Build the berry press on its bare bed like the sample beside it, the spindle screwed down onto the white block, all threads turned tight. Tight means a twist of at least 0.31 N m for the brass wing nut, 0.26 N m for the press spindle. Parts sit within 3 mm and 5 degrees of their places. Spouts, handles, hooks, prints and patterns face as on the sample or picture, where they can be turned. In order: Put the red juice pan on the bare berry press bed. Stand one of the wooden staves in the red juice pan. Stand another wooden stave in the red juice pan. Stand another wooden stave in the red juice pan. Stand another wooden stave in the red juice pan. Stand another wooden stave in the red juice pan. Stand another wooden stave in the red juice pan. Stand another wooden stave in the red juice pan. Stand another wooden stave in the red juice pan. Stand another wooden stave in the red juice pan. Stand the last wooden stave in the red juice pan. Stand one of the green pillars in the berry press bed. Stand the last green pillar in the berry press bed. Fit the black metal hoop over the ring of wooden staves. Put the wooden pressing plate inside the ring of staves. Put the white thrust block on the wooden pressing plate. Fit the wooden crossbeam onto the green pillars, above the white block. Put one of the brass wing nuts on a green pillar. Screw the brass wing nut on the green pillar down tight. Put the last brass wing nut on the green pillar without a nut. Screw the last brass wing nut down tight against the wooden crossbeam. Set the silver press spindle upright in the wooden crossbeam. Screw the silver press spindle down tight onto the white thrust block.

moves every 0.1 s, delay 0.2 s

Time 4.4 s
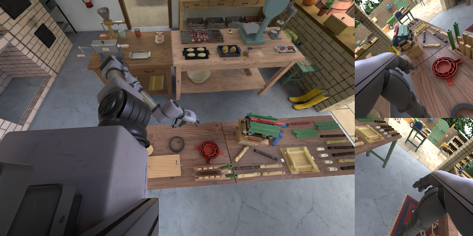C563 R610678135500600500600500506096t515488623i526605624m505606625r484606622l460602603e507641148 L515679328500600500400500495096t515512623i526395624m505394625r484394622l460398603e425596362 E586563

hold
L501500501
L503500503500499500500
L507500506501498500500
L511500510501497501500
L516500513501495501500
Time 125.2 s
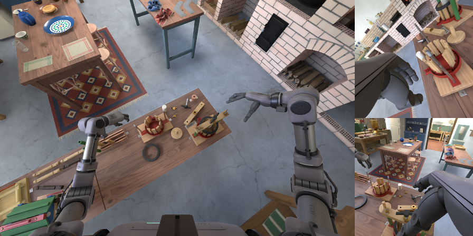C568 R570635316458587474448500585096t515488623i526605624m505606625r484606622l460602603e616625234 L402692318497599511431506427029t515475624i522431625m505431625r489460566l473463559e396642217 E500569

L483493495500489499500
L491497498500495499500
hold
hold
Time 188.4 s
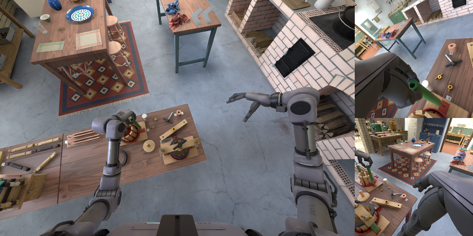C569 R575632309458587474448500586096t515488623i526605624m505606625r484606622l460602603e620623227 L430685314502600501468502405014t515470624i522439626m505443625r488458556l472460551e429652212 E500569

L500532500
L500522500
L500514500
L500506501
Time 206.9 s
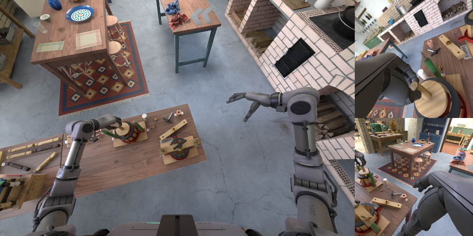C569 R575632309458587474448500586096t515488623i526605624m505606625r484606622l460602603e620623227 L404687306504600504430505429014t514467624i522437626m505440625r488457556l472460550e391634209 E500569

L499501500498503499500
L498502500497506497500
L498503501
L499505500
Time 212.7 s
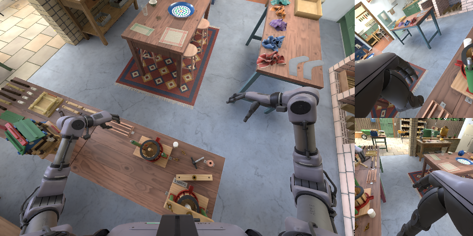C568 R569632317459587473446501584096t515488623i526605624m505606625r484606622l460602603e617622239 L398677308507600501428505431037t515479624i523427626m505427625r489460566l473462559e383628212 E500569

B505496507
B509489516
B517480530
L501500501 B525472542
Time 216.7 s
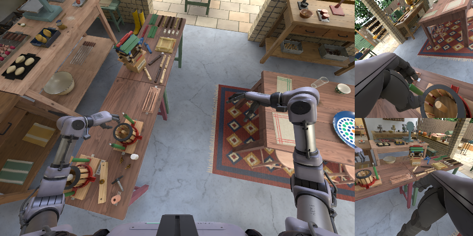C569 R572630312458587474448501585096t515488623i526605624m505606625r484606622l460602603e618621230 L400676307507600501426505433037t515479624i523427626m505427625r489460566l473462559e383626212 E500569

hold
hold
L505506494m500499500
L512513488500499501500t500504500i500496500m500496500
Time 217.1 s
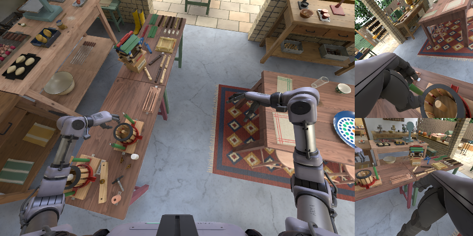C569 R572630312458587474448500585096t515488623i526605624m505606625r484606622l460602603e618621230 L400675307507600501426505433037t515479624i523427626m505427625r489460566l473462559e383626212 E500569

L520523479t500508500i501493500m500493500
L526530473500498501500t500510500i501490500m500490500
L528536466500498501500
L528539462500498502500
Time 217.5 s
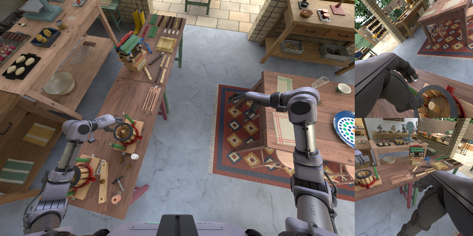C569 R572630312458587474448500585096t515488623i526605624m505606625r484606622l460602603e618621230 L406682301506600501427504432047t515484624i523422626m505422626r489460566l473462559e388631204 E500569

L521539459500497502500
L515540456499497502500
L508541452499498502500
L503539454500498502500
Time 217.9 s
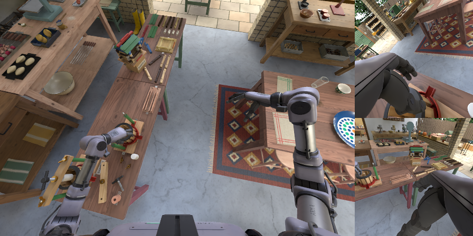C569 R572630312458587474448500585096t515488623i526605624m505606625r484606622l460602603e618621230 L417699284503600501430502429058t515489624i524417626m505416625r489460566l473462559e399637187 E500569

L499537460500498502500
L499535469500498501500
L500527484
L500518494
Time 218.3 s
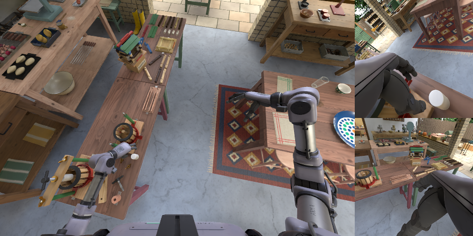C569 R572630312458587474448500585096t515488623i526605624m505606625r484606622l460602603e618621230 L418716265500600500432500427058t515489624i524417626m505416625r489460566l473462559e405636175 E500569

L500509500500500501500
hold
hold
hold
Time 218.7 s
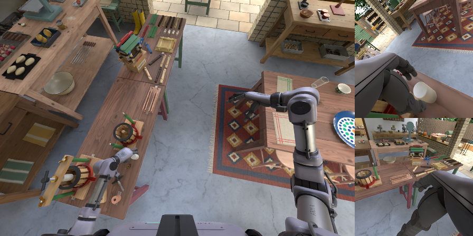C569 R572630312458587474448500585096t515488623i526605624m505606625r484606622l460602603e618621230 L418723263500600500432500426058t515489624i524417626m505416625r489460566l473462559e408638175 E500569

L500491500t500497500m500502500
L500482502t500494500i500504500m500505500
L499472506500500499500t500490500i499507500m500509500
L499465511t500490500i499510500m500510500
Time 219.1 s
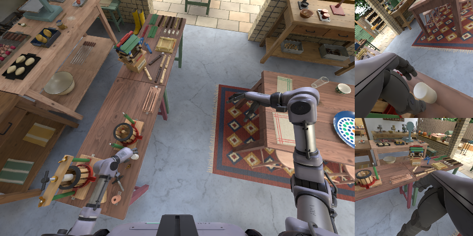C569 R572630312458587474448500585096t515488623i526605624m505606625r484606622l460602603e618621230 L418720263499600500432500426056t515488624i524417626m505417625r489460566l473462559e406636174 E500569

L499466519501500499500t500496500i499506500m500505500
L500473528t500497500i499506499m500505500
L498482540501499499500t500501500m500501500
L494487549t501493499i500506499m500504499r500500499l500500499
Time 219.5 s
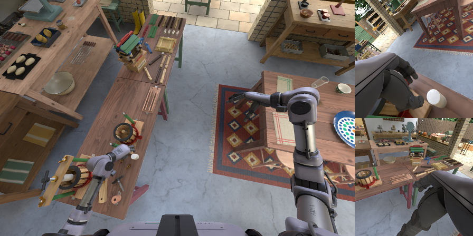C569 R572630312458587474448500585096t515488623i526605624m505606625r484606622l460602603e618621230 L418707269501600501433501426038t515479624i523426626m505427625r489460566l473462559e399634177 E500569

L485490551501500499500t501500500i500501500m500501500r500500501l500500501
L477490549t500498500m500502500r500500501l500500501
L470492542501500499500m500500501r500500501l500500501
L468494535
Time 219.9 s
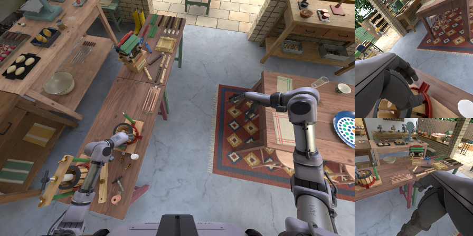C569 R572630312458587474448500585096t515488623i526605624m505606625r484606622l460602603e618621230 L413701290502600502433503426031t515476624i522431625m505430625r489460566l473462559e398638196 E500569

L472500526
L480506519501500500500m500500499
L490511509
L496513503501499500500
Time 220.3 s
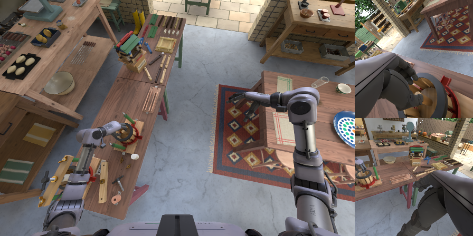C569 R572630312458587474448500585096t515488623i526605624m505606625r484606622l460602603e618621230 L401700303503600503433504426031t515476624i523430625m505430626r489460567l473462560e395637209 E500569

L500509500
hold
hold
hold
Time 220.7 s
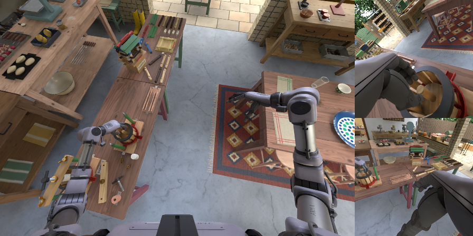C569 R572630312458587474448500585096t515488623i526605624m505606625r484606622l460602603e618621230 L399704305504600504433505426031t515476624i523430625m505430625r489460567l473462560e397638211 E500569

L501507500500501500500
L501514501
L501516500
L501514499
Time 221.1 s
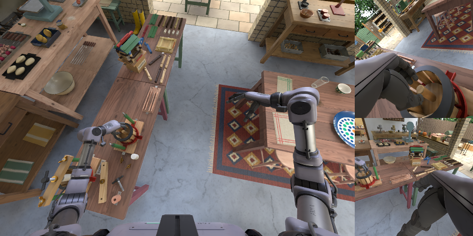C569 R572630312458587474448500585096t515488623i526605624m505606625r484606622l460602603e618621230 L399706305503600504433505426031t515476624i523430625m505430625r489460567l473462560e398639212 E500569

L500508500
hold
hold
hold
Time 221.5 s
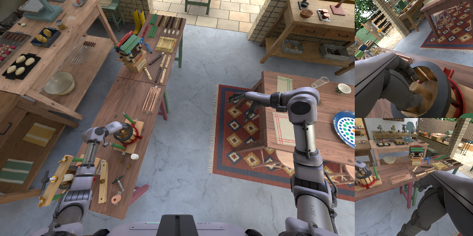C569 R572630312458587474448500585096t515488623i526605624m505606625r484606622l460602603e618621230 L399711305504600504433505426031t515476624i523430625m505430625r489460567l473462560e400640213 E500569

Lt500499500i500501500m500501500
Lt500496500i500504500m500504500
Lt500496500
Lt500496500i500504500m500504500
Lt500496500i500504500m500504500
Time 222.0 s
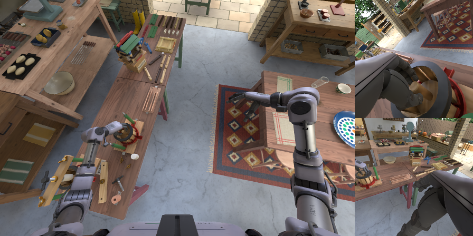C569 R572630312458587474448500585096t515488623i526605624m505606625r484606622l460602603e618621230 L399711305503600504433505426025t515473624i522433625m505433625r489460567l473462560e400640213 E500569

Lt500496500i500504500m500504500
Lt500496500i500504500m500504500
Lt500501500i500499500m500504500
Li500499500m500504500
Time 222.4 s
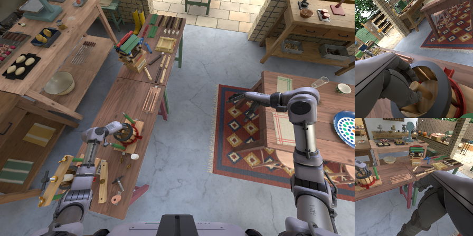C569 R572630312458587474448500585096t515488623i526605624m505606625r484606622l460602603e618621230 L399711305504600504433505426018t515470625i522436626m505438625r489460567l473462560e400640213 E500569

Lt500499500i500501500m500499500
Lt501488497i499506499m500503499r500500498l500500499
Lt502481494i499509497m500506497r500500497l500500497
Lt501485495m500506497r500500497
Lt502484495i499509497m500507497r500500497
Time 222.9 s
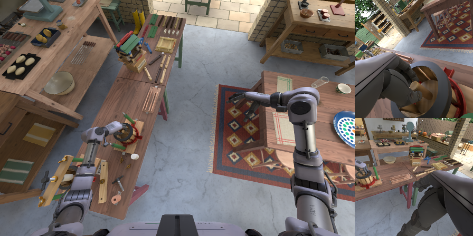C569 R572630312458587474448500585096t515488623i526605624m505606625r484606622l460602603e618621230 L399711305503600504433505426015t515468624i522437625m505439625r489460565l473462559e400640213 E500569

Lt502482494i499511497m500508496r500500497l500500498
Lt502481494r500500497l500500498
Lm500509496r500500497l500500498
L500499500t502480493i499511496r500499497l500500498
L500498500i499512496l500499498
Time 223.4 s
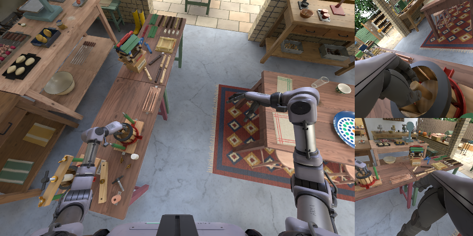C569 R572630312458587474448500585096t515488623i526605624m505606625r484606622l460602603e618621230 L399711305503600504433505426014t515468624i522437625m505440624r489460561l473462556e400640213 E500569

L500497499t503480493r500499498l500499498
L499498499r500499498l500499498
L499500499
L500501500
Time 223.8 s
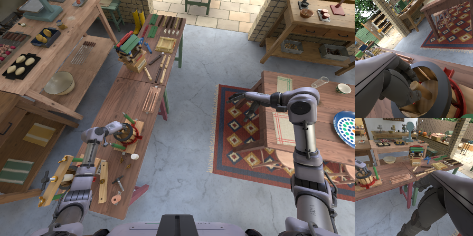C569 R572630312458587474448500585096t515488623i526605624m505606625r484606622l460602603e618621230 L400710305504600504433505426014t514468624i522437625m505440624r488459558l473461553e399639213 E500569

L500502500r500499499l500499499
Lt503479492m500509496
hold
Lt503478492i499513496m500510496
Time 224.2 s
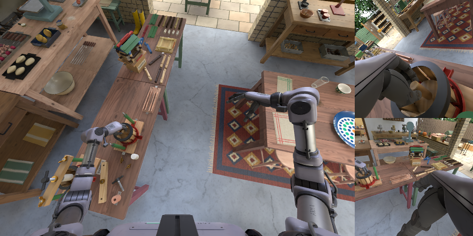C569 R572630312458587474448500585096t515488623i526605624m505606625r484606622l460602603e618621230 L399711305503600504433505426014t515468624i522437625m505440624r488458556l472460552e400639213 E500569

Lt503478492
Lt502483495i499510497m500508497
Lt501494499i500503499m500502499
L500499500t500501500i500499500m500499500
hold
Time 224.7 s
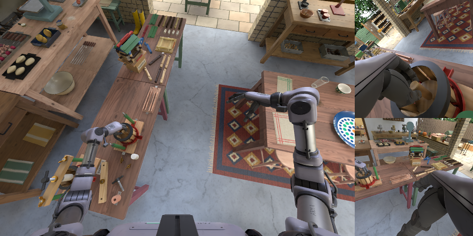C569 R572630312458587474448500585096t515488623i526605624m505606625r484606622l460602603e618621230 L399711305503600504433505426015t515468624i522437625m505440625r488457556l472460551e400639213 E500569

Li500499500m500499500
Lt500500499i500499500
L500498500t500502500i500497500m500497500
L500490500t500506500i501494500m500492500r500501503l500501502
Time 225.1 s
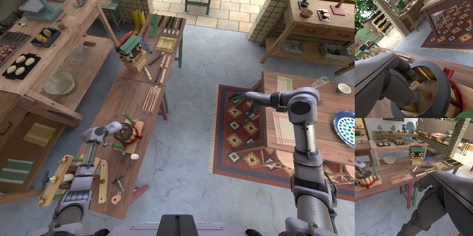C569 R572630312458587474448500585096t515488623i526605624m505606625r484606622l460602603e618621230 L399711305504600504433505426018t515470624i522435626m505438625r488457556l472460551e399639213 E500569

L501483499t500506500i500496500m500493500r500501505l500501504
L506481494r500501505l500501504
L512483488r500501506l500501505
L519490482499500501500r500501505l500501504
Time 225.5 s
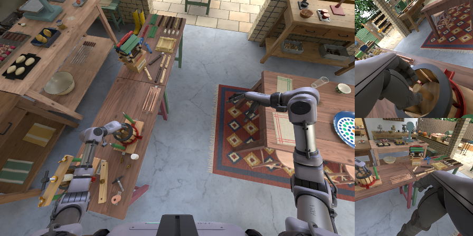C569 R572630312458587474448500585096t515488623i526605624m505606625r484606622l460602603e618621230 L400705304503600504433505426030t514475624i523430626m505431625r488458559l473461554e397638209 E500569

L523497478r500501504l500501503
L522500480
L515501486l500500501
L507500494
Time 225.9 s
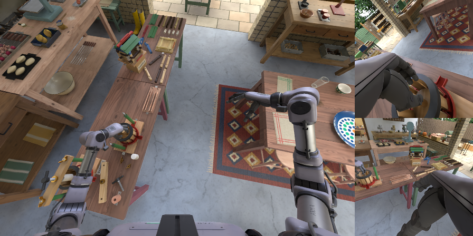C569 R572630312458587474448500585096t515488623i526605624m505606625r484606622l460602603e618621230 L408702296502600503433504426031t514476624i523430626m505430625r489460565l473462559e398639199 E500569

hold
hold
hold
L506503494t501504501i500496500m500496500
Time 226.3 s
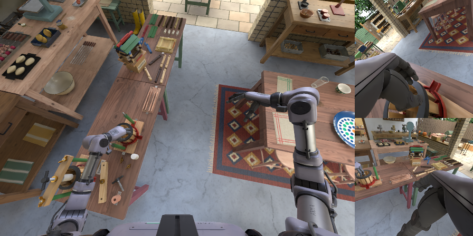C569 R572630312458587474448500585096t515488623i526605624m505606625r484606622l460602603e618621230 L411702294502600503433504426031t514476624i523430626m505430625r489460566l473462559e399639197 E500569

L514505486499500501500t501507501i501493500m500492500
L522508476t500510500i501490500m500490500
L525510469499501501500t500510500i501490500m500490500
L519512462
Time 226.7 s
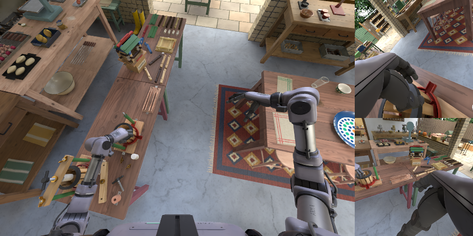C569 R572630312458587474448500585096t515488623i526605624m505606625r484606622l460602603e618621230 L416704288501600502433503426044t515483625i523424626m505423625r489460566l473462559e403640192 E500569

L508513459499500500500t500504500
L497515459499500501500
L491518463499500501500
L491526472
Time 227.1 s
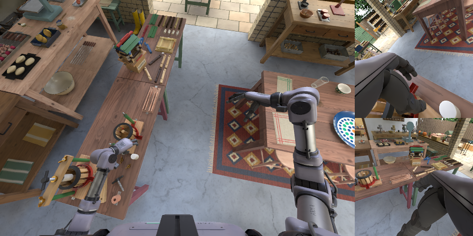C569 R572630312458587474448500585096t515488623i526605624m505606625r484606622l460602603e618621230 L421709271500600501432501426057t515489624i524417626m505417625r489460566l473462559e405637178 E500569

L493530483499500500500
L498526493
L500519498
L500510500
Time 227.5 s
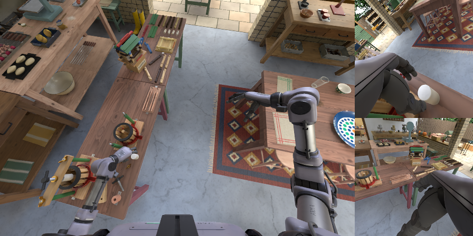C569 R572630312458587474448500585096t515488623i526605624m505606625r484606622l460602603e618621230 L418721262500600500432500426058t515490624i524417626m505417625r489460566l473462559e406637174 E500569

hold
L500500500
hold
L500498500t500497500i500501500m500502500
L500491501t500494500i500505500m500505500
